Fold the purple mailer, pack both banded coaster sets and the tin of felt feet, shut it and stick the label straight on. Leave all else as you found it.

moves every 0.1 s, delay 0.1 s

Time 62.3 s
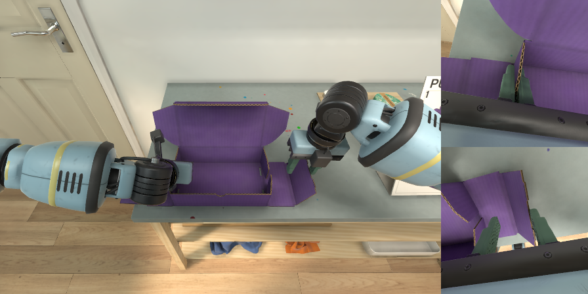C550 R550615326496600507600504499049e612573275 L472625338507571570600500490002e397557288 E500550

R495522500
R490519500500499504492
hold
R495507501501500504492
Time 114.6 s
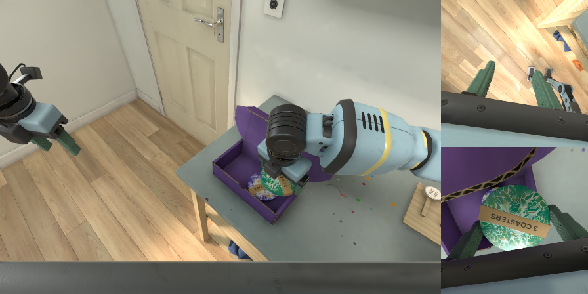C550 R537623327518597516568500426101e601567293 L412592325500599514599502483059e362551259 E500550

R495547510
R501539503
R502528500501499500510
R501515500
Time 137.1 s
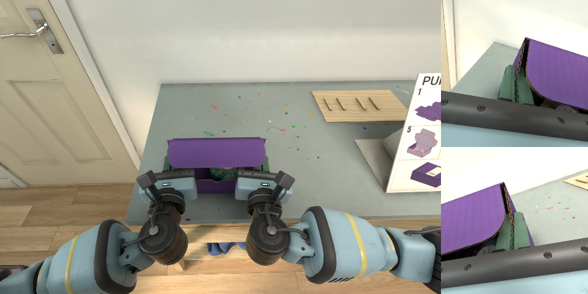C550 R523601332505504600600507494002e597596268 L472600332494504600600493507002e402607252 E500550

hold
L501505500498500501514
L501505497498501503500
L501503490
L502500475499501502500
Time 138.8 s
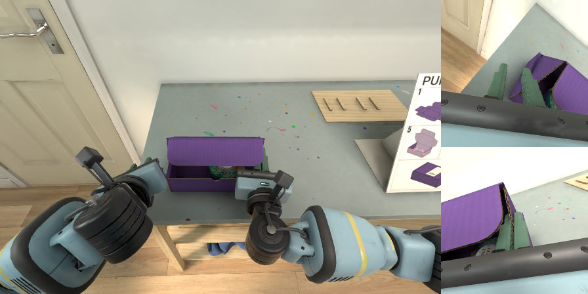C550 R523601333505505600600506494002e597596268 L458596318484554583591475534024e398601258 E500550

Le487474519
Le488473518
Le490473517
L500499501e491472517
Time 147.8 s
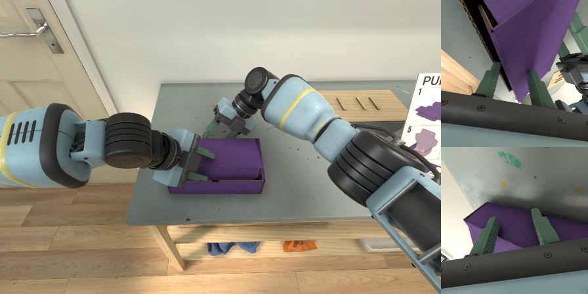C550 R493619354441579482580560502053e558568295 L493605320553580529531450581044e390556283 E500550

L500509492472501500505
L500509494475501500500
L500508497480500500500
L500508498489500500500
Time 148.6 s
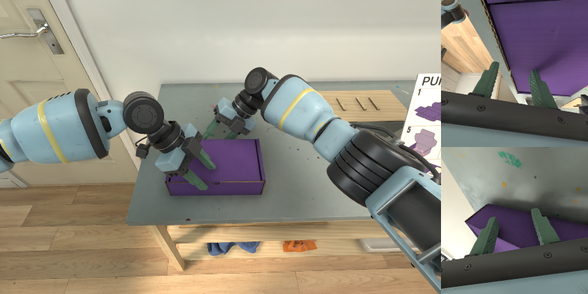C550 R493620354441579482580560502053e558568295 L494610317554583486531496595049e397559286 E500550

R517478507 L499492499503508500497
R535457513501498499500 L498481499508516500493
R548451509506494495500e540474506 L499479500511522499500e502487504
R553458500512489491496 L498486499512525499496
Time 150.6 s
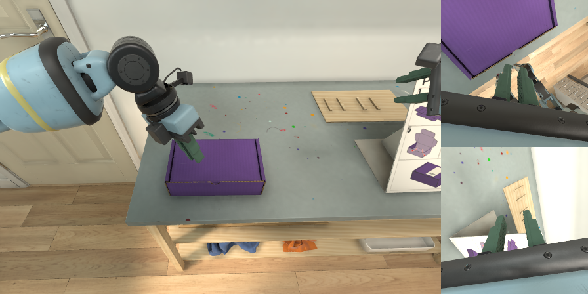C550 R591562339498568573500427568028e641542245 L488590317536593490569466436012e398549289 E500550

R499500501 L497493502514526498500e497494499
L497492502513526498500
L498492500513525498500
L498492500513525498497
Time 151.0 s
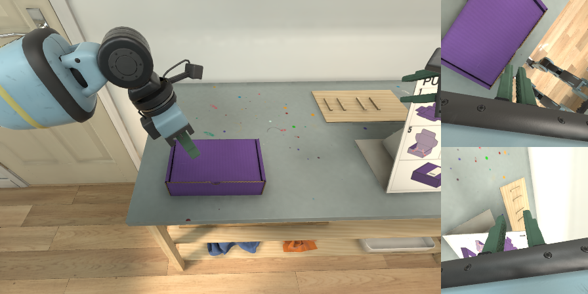C550 R591561339497567574498426567028e642541241 L487586317536593495537481409007e397547288 E500550

L498492501513525499500
L498493501513524499500
L499496500508515499500
hold
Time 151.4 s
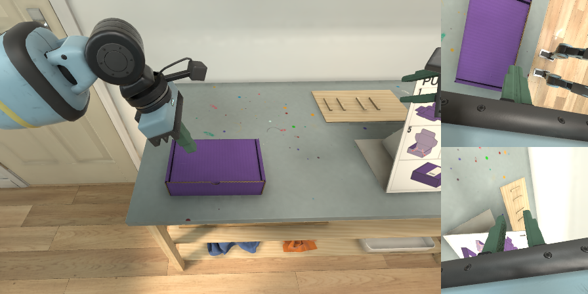C550 R591561339497567574498426567028e642542241 L486583317537593500502499400000e395547288 E500550

hold
L500500500500500500500
hold
B500499500
B500497500
B500494500
B500492500
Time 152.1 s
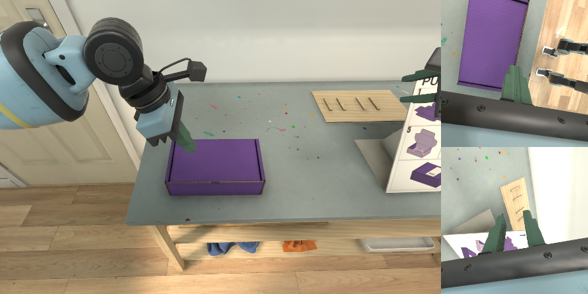C550 R591561339497567574498426567028e643542241 L486583317537593500500500400000e395547288 E500550

B500489500
B501487500
B501485500
B500483500
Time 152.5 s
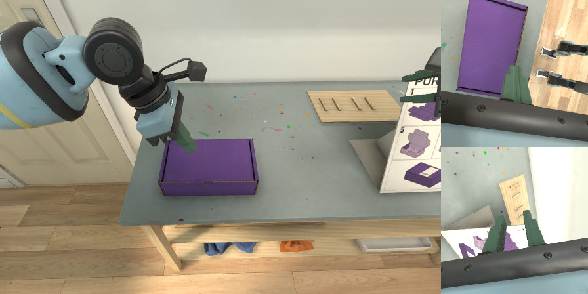C550 R591561339497567574498426567028e642542241 L486583317537593500500500400000e395547288 E500550

B500481500
B500479500
B500477500
B501475500
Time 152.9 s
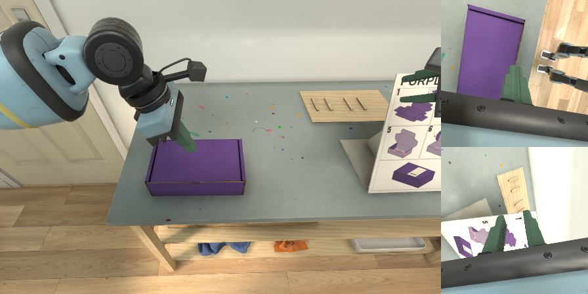C550 R591561339497567574498426567028e642542241 L486583317537593500500500400000e395547288 E500550

B501473500
B501471500
B500470500
B500468500
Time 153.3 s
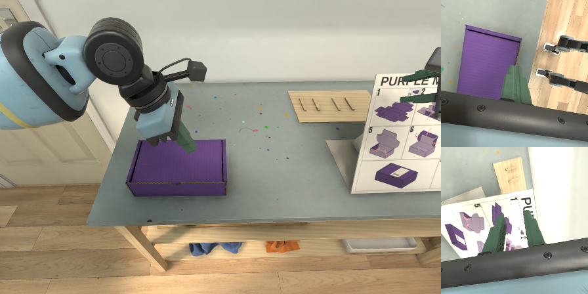C550 R591561339497567574498426567028e642541241 L486583317537593500500500400000e395547287 E500550

L500500500 B501467500
B501466500
B501465500
B501463500
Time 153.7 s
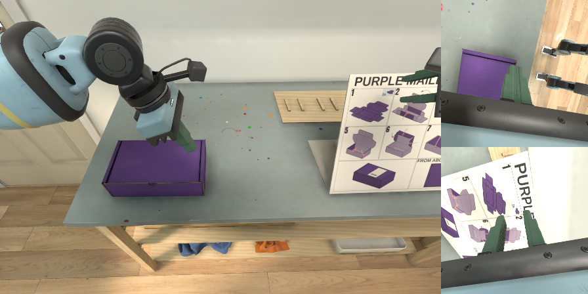C550 R591561339497567574498426567028e642542241 L486583317537593500500500400000e395547288 E500550

B501462500
B500462500
B500462500
B501461500
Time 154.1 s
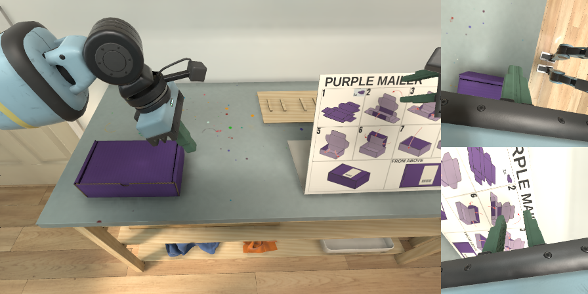C550 R591562339497567574498426567028e642541241 L486583317537593500500500400000e395547287 E500550

B501461500
B501461500
B501460500
B501460500
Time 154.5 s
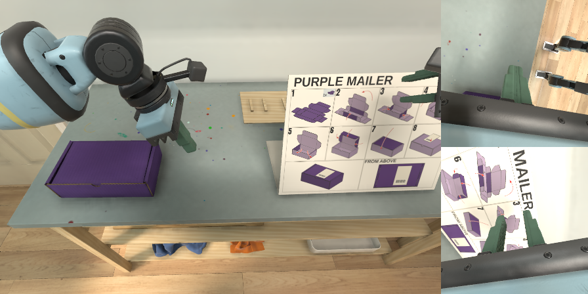C550 R591561339497567574498426567028e642541241 L486583317537593500500500400000e395547287 E500550

B501461500
B500461500
R500500500 B500461500
B501462500
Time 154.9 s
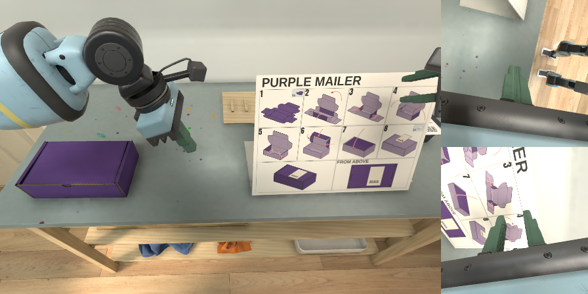C550 R591561339497567574498426567028e642541241 L486583317537593500500500400000e395547287 E500550

B501463500
B501464500
B501465500
B501466500
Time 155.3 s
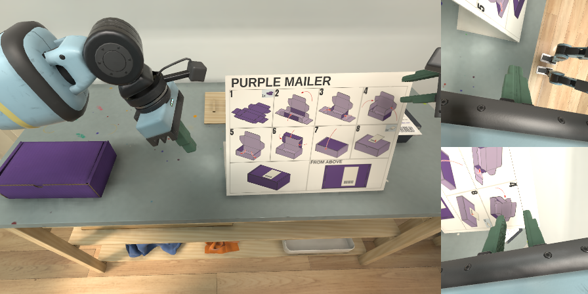C550 R591562339497567574498426567028e642541241 L486583317537593500500500400000e395547287 E500550

B500467500
B500469500
B501471500
B501472500
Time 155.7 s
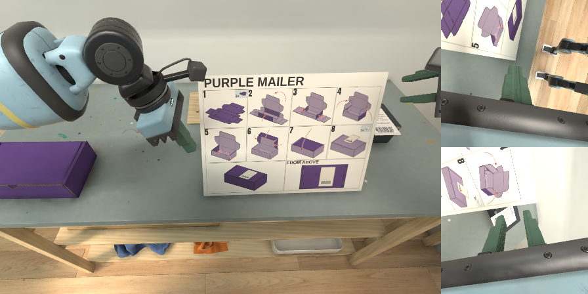C550 R591561339497567574498426567028e642542241 L486583317537593500500500400000e395547288 E500550

B500474500
B500476500
B501478500
B501479500
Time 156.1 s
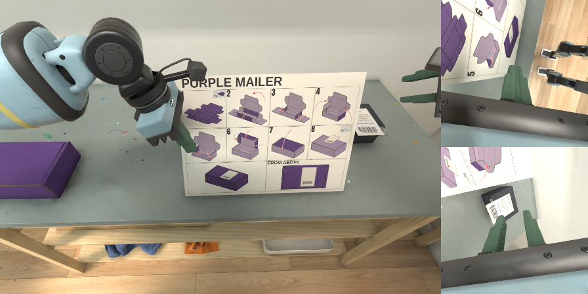C550 R591562339497567574498426567028e642542241 L486583317537593500500500400000e395547288 E500550

B500481500
B500483500
B500486500
B500489500
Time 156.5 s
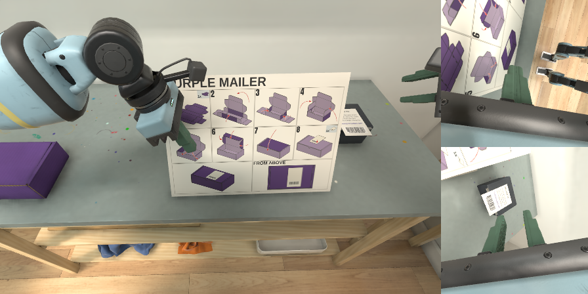C550 R591562339497567574498426567028e642542241 L486583317537593500500500400000e395547288 E500550

B500491500
B500493500
B500495500
B500497500
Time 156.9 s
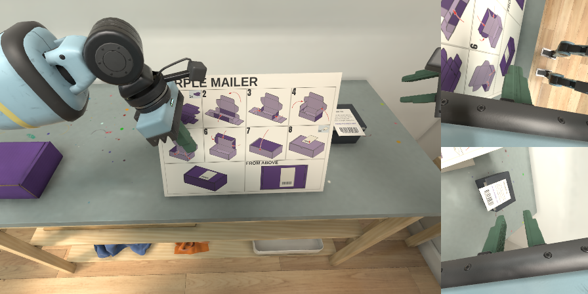C550 R591561339497567574498426567028e643542241 L486583317537593500500500400000e395547288 E500550

hold
hold
hold
hold
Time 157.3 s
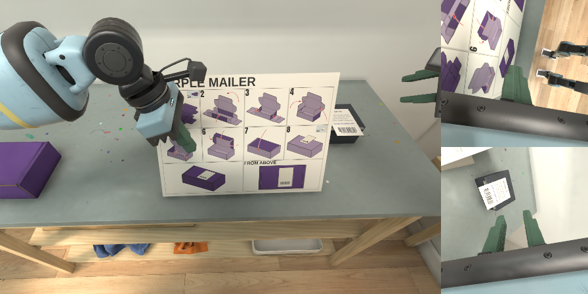C550 R591561339497567574498426567028e642542241 L486583317537593500500500400000e395547288 E500550

hold
R501524505
R501548511
R501558513
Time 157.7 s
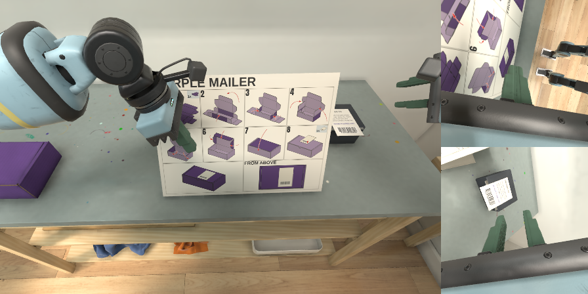C550 R591569340497567574498426567028e642542241 L486583317537593500500500400000e395547288 E500550

R501557513
R501555512
R501551511
R501532506501500499500
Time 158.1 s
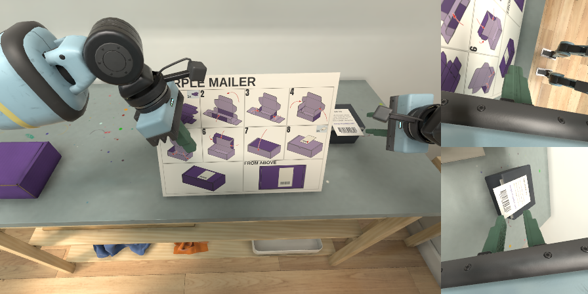C550 R591593346497567574498426567028e641550244 L486583317537593500500500400000e395547288 E500550

hold
R500500500
R500499500
R500500500501500500500
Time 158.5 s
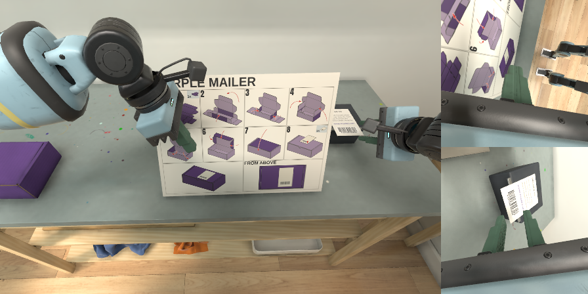C550 R592599347498567575497425567028e640553245 L486583317537593500500500400000e395547288 E500550

R501504501509501501500
R501509502517501501500
R500511501521500500500
R499509500522499500500e499523486
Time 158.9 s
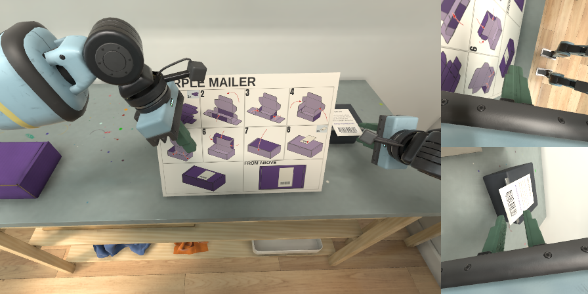C550 R592601347498553585499415553028e640555243 L486583317537593500500500400000e395547288 E500550

R499509500521499501500e497530484
R500509500521500501500e494534485
R500509500521500500500e490539485
R500509501521500500500e486543484
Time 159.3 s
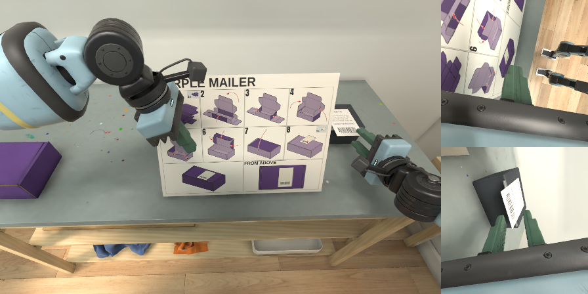C550 R591605347497528596500404528028e639567237 L486583317537593500500500400000e395547288 E500550

R501508509518500500500e482540492
R500507517514500500497
R499504521508500500500
R498503520503500500493
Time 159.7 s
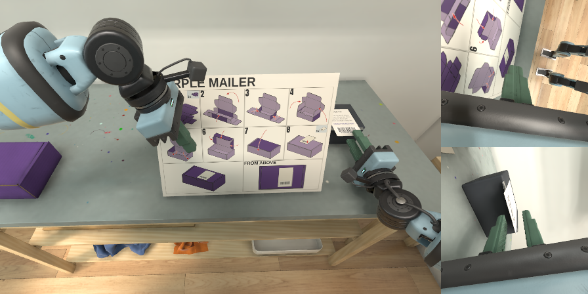C550 R591610352496501600500400501025e632584233 L486583318537593500500500400000e395547288 E500550

R499499513
R500500504500500500493
hold
R500500499500500500496
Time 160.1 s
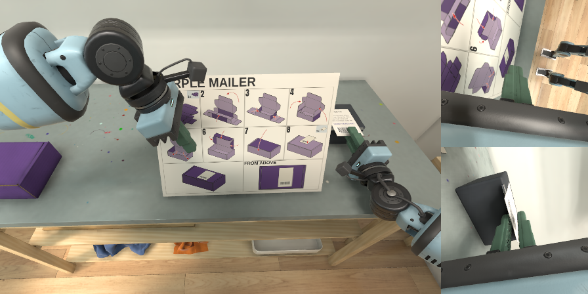C550 R591610357496500600500400500012e628588237 L486583318537593500500500400000e395547288 E500550

hold
R500500500500500499497
hold
R500498500500500500500
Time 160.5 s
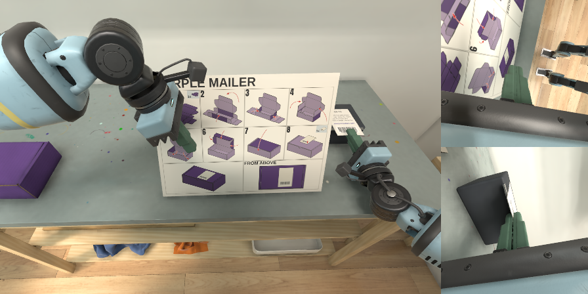C550 R591610357496500600500400500000e629588236 L486583317537593500500500400000e395547288 E500550

R500496499
R500492497
R500484493
R500478491
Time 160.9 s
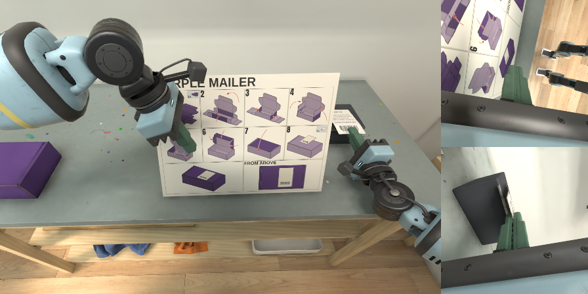C550 R591607356496500600500400500000e629586236 L486583317537593500500500400000e395547288 E500550

R500484494
hold
hold
hold
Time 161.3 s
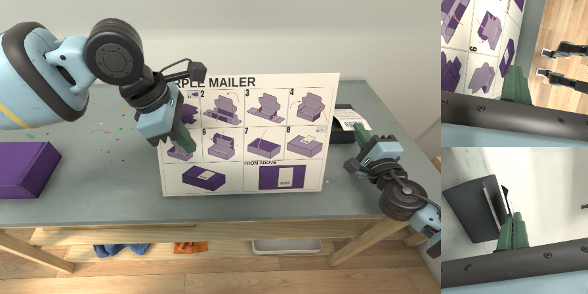C550 R591602354496500600500400500000e633582235 L486583318537593500500500400000e395547288 E500550

R500474496499500500500
R500448493497500500500
R500440491497500500500e520456501
R499442491497500500500
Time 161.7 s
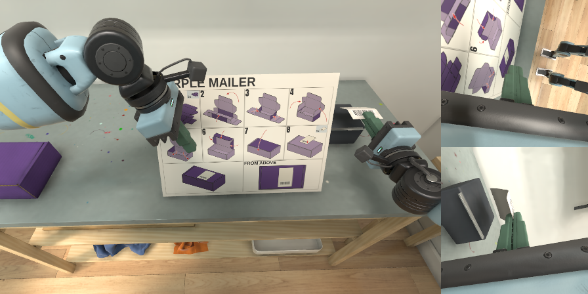C550 R591590352496501600500400501000e636575235 L486583317537593500500500400000e395547288 E500550

R500441492497501500500
R500440492497501500500
R500442491497500500500
R499445492497500500500
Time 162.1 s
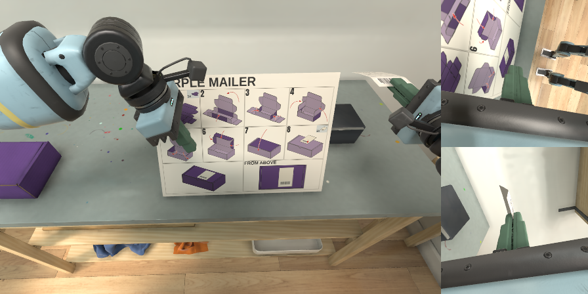C550 R591561348498506600500400506000e642558234 L486583317537593500500500400000e395547288 E500550

R499466495
hold
hold
hold
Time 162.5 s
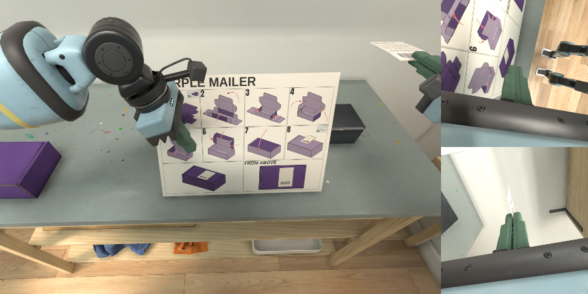C550 R591549346498508600500400508000e644551233 L486583317537593500500500400000e395547288 E500550

R500500500
hold
hold
B500502500
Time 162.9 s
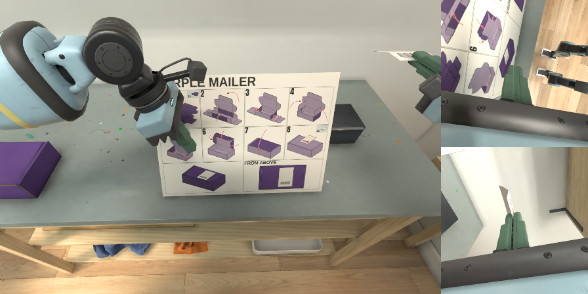C550 R591549346498508600500400508000e644551233 L486583317537593500500500400000e395547288 E500550

B500505500
B500507500
B500509500
B500512500
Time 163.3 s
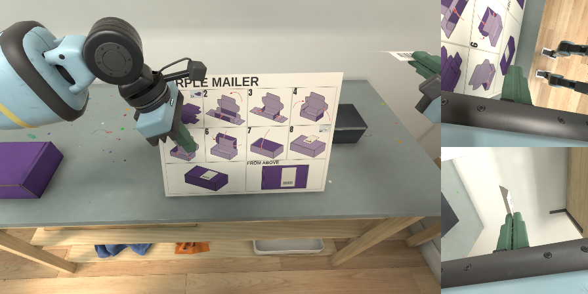C550 R591549346498508600500400508000e644551233 L486583317537593500500500400000e396547288 E500550

B500514500
B499516500
B499518501
B500520501
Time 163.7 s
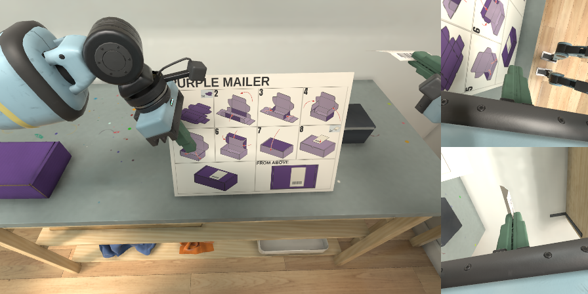C550 R591549346498508600500400508000e645551233 L486583317537593500500500400000e396547288 E500550

B500522500
B500524500
B499525500
B499527500
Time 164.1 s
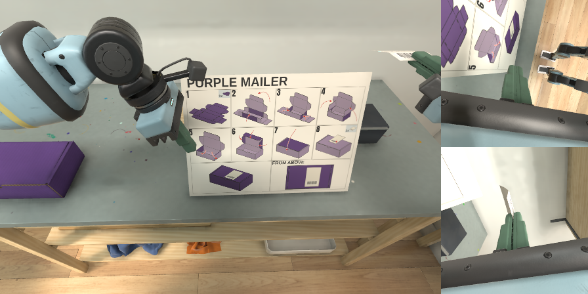C550 R591549346498508600500400508000e645551233 L486583317537593500500500400000e396547287 E500550

B499529500
B500531501
B500532501
B499533500
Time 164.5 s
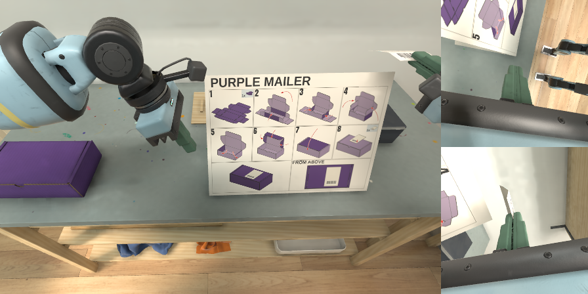C550 R591549346498508600500400508000e645551233 L486583317537593500500500400000e397547288 E500550

B499535500
B499536500
B499536501
B499538501
